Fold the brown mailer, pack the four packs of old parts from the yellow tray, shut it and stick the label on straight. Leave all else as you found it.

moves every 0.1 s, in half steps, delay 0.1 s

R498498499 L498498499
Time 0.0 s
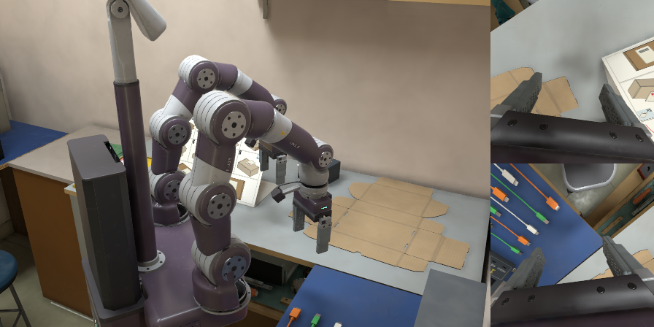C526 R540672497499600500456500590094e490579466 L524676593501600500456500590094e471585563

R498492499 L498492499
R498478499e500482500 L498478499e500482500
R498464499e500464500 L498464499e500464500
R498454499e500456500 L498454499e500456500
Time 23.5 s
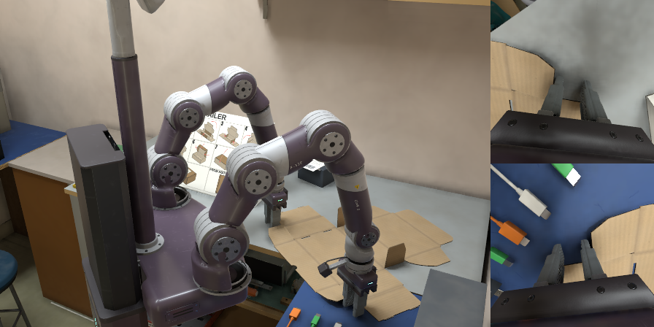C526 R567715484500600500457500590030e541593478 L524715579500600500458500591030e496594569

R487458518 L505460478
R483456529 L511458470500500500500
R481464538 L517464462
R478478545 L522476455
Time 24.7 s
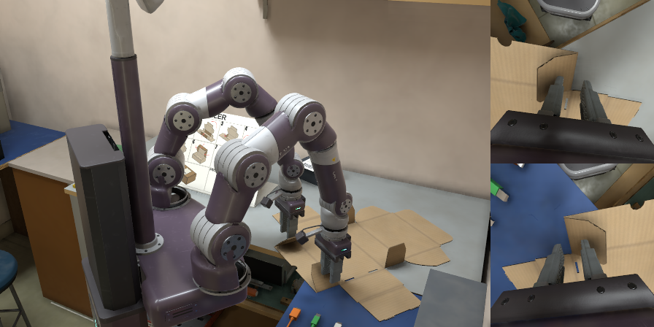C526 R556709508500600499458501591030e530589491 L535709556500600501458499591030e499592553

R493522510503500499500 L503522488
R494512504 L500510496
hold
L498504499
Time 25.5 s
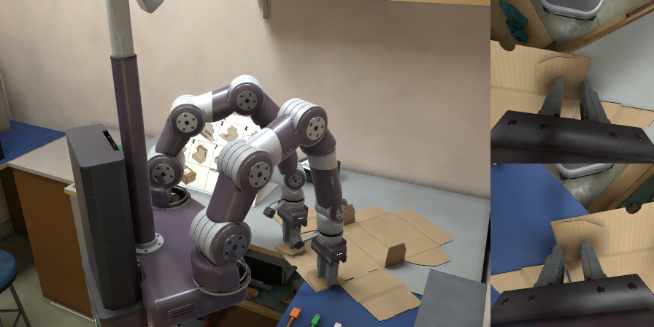C526 R555713511500600500456500590032e531591494 L536713553500600500459500591032e501594552

R496436494500480500500 L493436497500516500500
R494436493500480500500 L492436499500518500500
R498436495500482500500 L494438499500518500500
R500440496500478500513 L494442499500520500511
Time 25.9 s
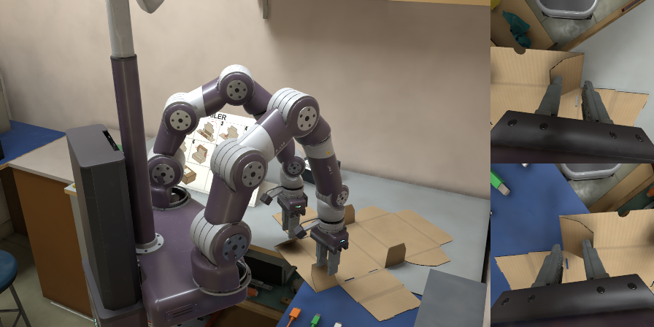C526 R554702510500600501446500584034e526584490 L535702552501600500469500595034e495587551

R502462505502460501500 L495462502501534503500
R503486517504442500510 L496486505501550503510
R507498523504434500500 L497498507499558502500
R509500524504434500510 L497500507500560500509
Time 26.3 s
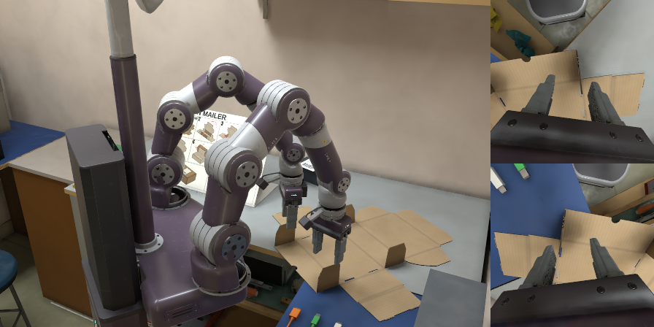C526 R555694511500600503424498565057e521580487 L534694553500600500494500600055e490583551

R507500523506434501500 L497500507500560500500
R509500528507434499510 L495498506500560500509
R516504542510438498500 L495498506500560500500
R524506559512444499509 L495498506500560500510
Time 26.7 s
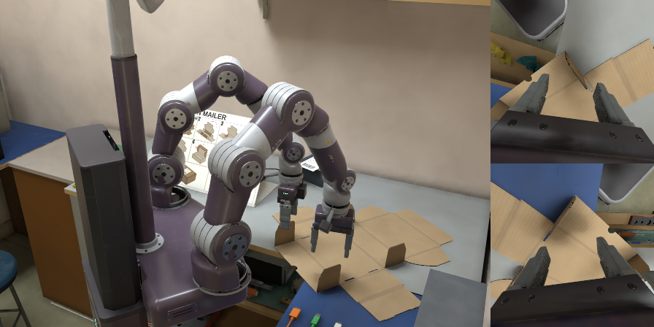C526 R557694518497600507401496514077e525583490 L534694554500600500544500590073e490583552

R533510574514446498500 L497500507500560500500
R537514584516448498508 L497500507500560500509
R540514588516450498500 L496498505500558500500
R537512584516454498500 L496498505500554500500
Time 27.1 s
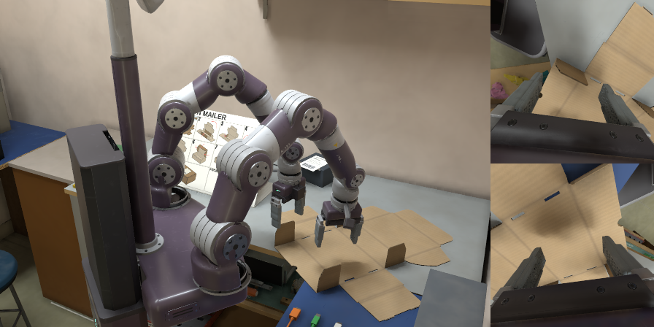C526 R564696532493599514403497478094e530589495 L534694556500600500576500565092e490583553

R522508554512470499500 L497498503500534500500
L497498501500512500500
hold
hold
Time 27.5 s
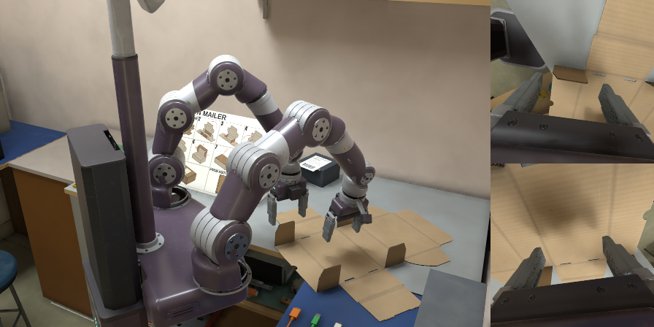C526 R569698544490597520410499456094e535596500 L533694557500600500590500543092e489582553

hold
hold
R500526500 L498532499
R498552499501502498500 L498564499
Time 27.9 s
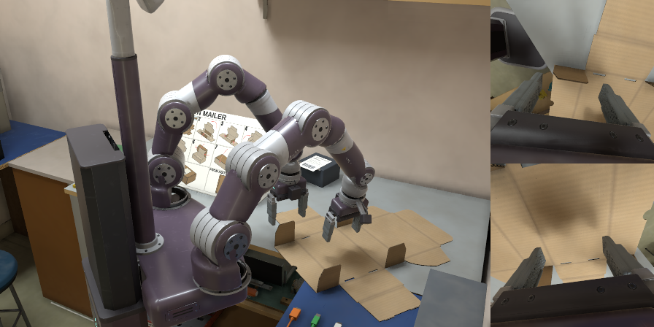C526 R569699544490597520410500456094e536597501 L534694557500600500590500543092e491584553

R500564500 L500578500500502500500
R498562499 L498572499
R496546498 L502544501
R496526498 L505516502
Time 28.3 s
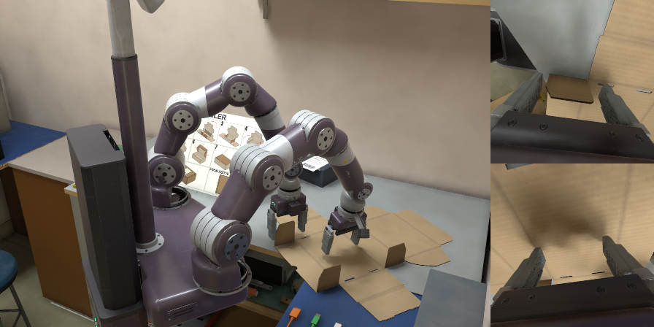C526 R569711544491597520410500457094e539603503 L534709557499600500590501543092e498591554

R498518499 L506504505
R498518499 L506500505
R498520499 L509486504
L511472505
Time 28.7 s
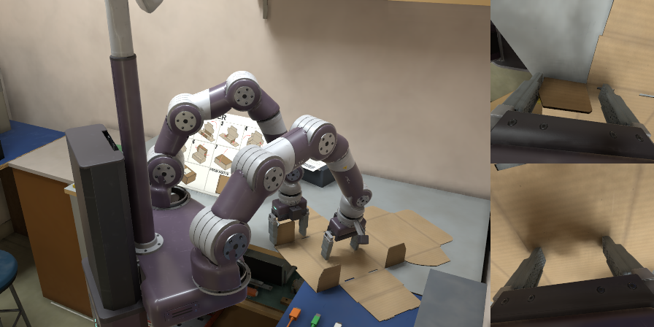C526 R569714544490597520410500457093e540606504 L535711558500600500590500543093e500594554

L515466505
L517464505
L523466508
L526468511
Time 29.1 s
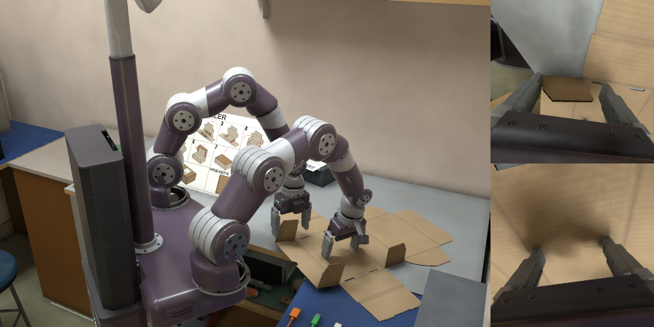C526 R569714544490598520410499457093e540606504 L537704559500600500590500543093e498590555

L529472513
L534476513
L537482514
L540486518
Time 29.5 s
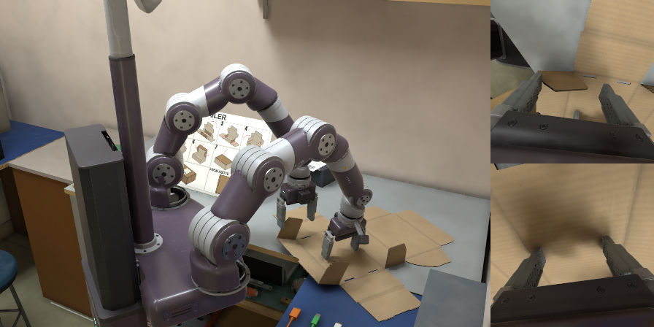C526 R570714544490597520410500457093e540606504 L542698561499600500590501543093e498589556

L540492518
L538496517
L538500517
L540504518
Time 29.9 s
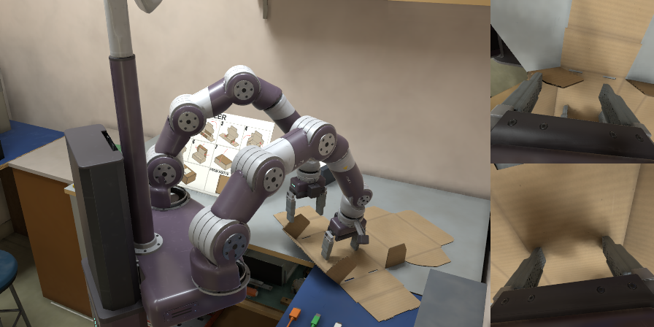C526 R570714544490597520410500457093e540606504 L549696564498600499590502543093e501592558

L538510517
L535514515
L527516512
L518516508
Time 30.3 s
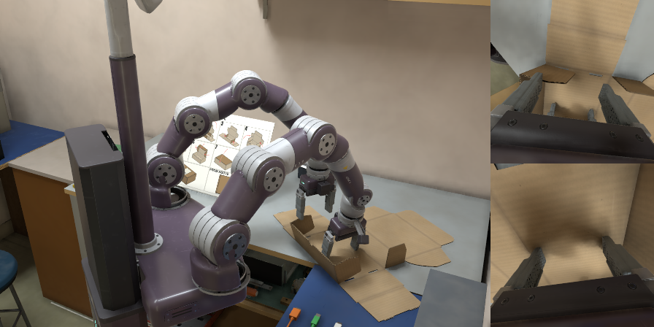C526 R570714544490598520410499457093e540606504 L557696567499600499591502542092e505596559

L515516507
L513516506
L507514503
hold
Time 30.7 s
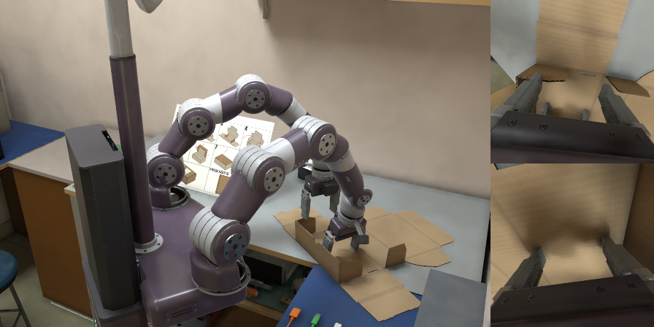C526 R570714544490598520410499457093e540606504 L560698569499600499590501543092e507598560

hold
hold
R493478497501500498495
R489436495501500498490
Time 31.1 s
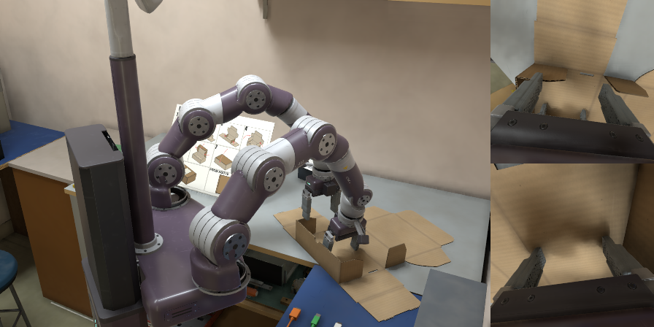C526 R569714543490598520409499457093e540606504 L560698569499600500590501543092e507598560

R491404496503498497500
R486402492503498499490
R472420485
R455444478498500499488
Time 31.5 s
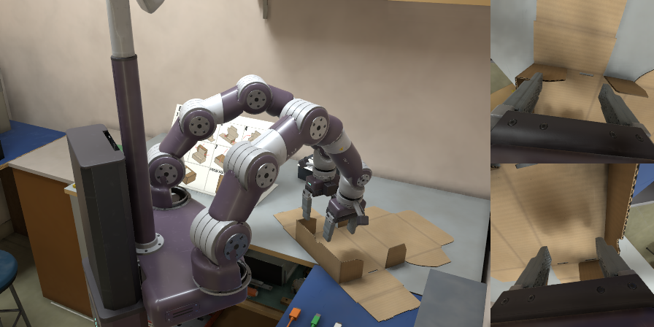C526 R566694541491597521410501457073e531591498 L560698569499600500590501543092e507598560

R437472470
R428496466499498502490
R446524474
R473546488499500502494
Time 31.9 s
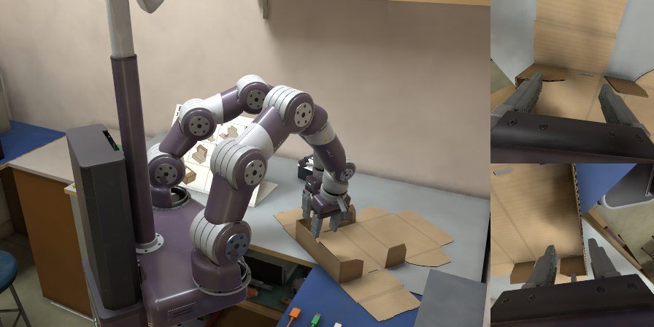C526 R553693535491597521410501457051e524585494 L560698569499600500590501543092e507598560

R495560498
R509564504500500500495
R515566507
R515564507
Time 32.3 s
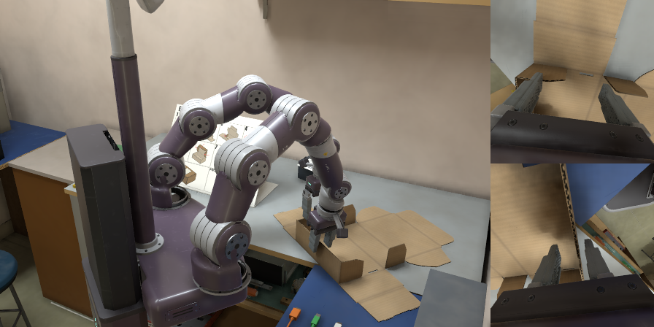C526 R554705536490597520410500457040e528591498 L560698569499600500590501543092e507598560

R509548504
R504528502
R500520500
R500518500 L498506499502500496500
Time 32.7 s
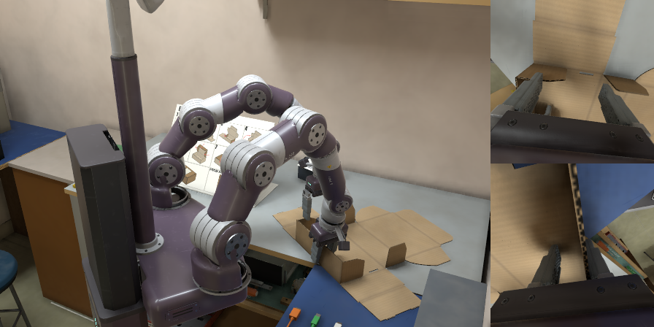C526 R555714537491597521410501457041e533600501 L560698569499600500590501543092e507598560

R500518500 L509486504506498487500
L524466511511498481500
L553468524511498481500
L578488537507500484500
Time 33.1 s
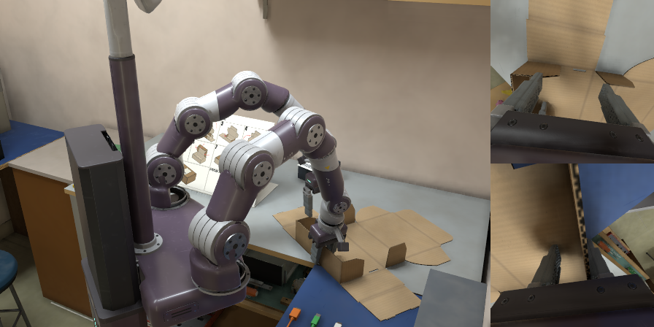C526 R555715537492597521410502457041e533600501 L564693570509600505590490543092e505595559

L588502543506500487500
L582506541505500489500
L558524528502500496500
L528542515498500504500
